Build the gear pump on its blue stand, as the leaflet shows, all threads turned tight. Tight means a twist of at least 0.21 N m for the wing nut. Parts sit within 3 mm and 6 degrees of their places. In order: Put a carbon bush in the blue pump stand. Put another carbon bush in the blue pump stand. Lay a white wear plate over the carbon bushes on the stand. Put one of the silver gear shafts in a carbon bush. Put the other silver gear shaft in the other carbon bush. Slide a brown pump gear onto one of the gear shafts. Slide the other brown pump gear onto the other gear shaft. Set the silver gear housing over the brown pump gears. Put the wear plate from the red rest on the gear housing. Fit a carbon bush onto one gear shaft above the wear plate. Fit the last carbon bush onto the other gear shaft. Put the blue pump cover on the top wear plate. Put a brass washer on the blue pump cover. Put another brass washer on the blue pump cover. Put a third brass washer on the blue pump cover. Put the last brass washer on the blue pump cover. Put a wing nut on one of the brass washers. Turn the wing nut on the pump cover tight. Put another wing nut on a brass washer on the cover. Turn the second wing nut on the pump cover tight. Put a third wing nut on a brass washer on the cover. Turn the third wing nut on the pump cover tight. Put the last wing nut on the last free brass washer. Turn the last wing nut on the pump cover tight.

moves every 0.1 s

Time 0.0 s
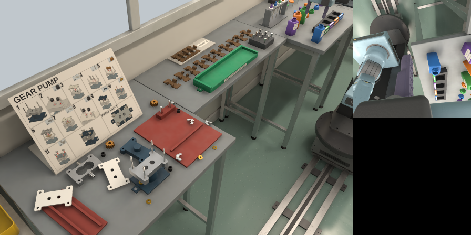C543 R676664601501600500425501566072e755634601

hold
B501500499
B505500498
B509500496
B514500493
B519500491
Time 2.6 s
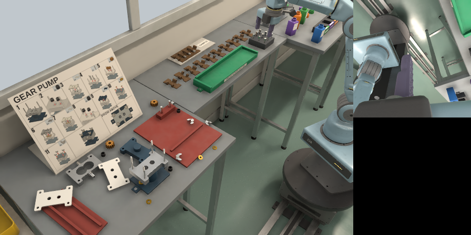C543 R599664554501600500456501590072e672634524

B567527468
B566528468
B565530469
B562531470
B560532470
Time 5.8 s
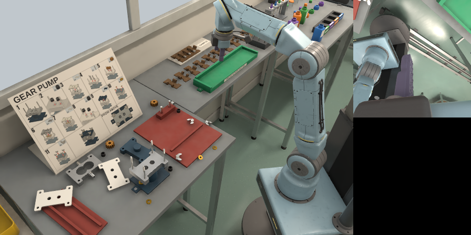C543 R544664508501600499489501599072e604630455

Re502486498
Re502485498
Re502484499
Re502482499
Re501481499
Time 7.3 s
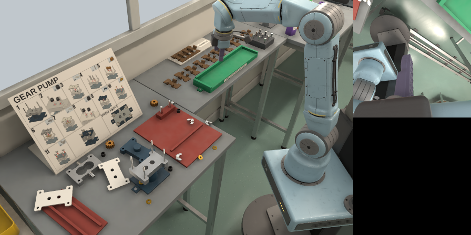C543 R544664508501600499489501599072e604600454

R500499501e497480502
Re497480503
Re497480503
Re496481503
Re496482504
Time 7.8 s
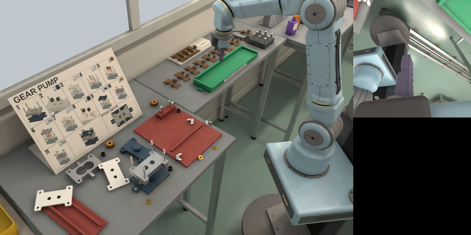C543 R544664508501600499489501599072e602589456

Re496482504
Re495482504
Re495483504
Re496486503
Re497490503
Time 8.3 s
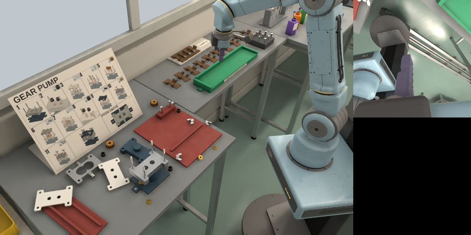C543 R544664508501600499489501599072e600580458

R500499500e497491502
Re498493502
hold
R500499500e499496501
Re499496501
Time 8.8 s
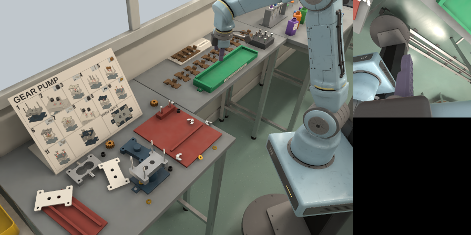C543 R544664508501600499488501599072e599576459

hold
hold
hold
R492506496500503500460
R482513492500507500460
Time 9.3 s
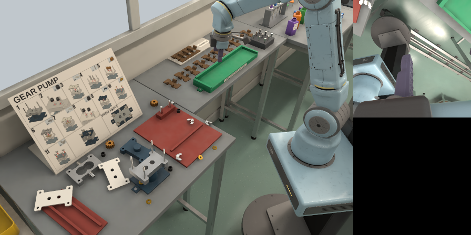C543 R542666507501600499492501600067e598576460

R472521487500511500460
R465526484500514500464
R461529483500515500500
R461530483500516500500
R462531482500516501500
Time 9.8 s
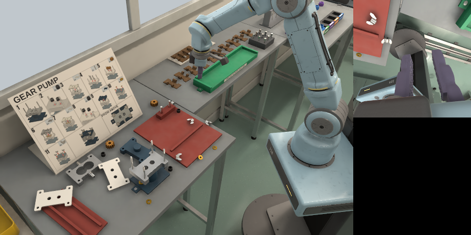C543 R522681499501600499519500598025e582583462

R462532482500515501500
R465534483500514500500
R468538485500513500500
R473541488500511500500
R478542490500509500500
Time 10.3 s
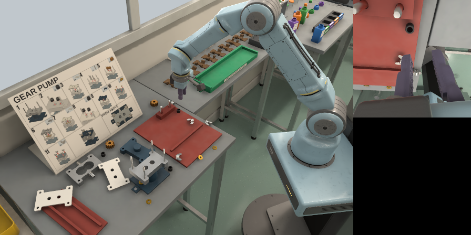C543 R505702491501600499542500591025e562596463

R487535494
R495524498500502501500
R499512500
R500504500
hold
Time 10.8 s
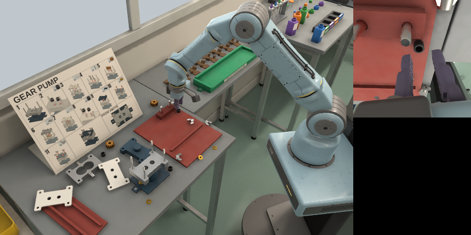C543 R503711490501600499545500589025e555603464

hold
R500505499500502500500
R499510499501504499500
R499512499501503499500
R499510499500502500500
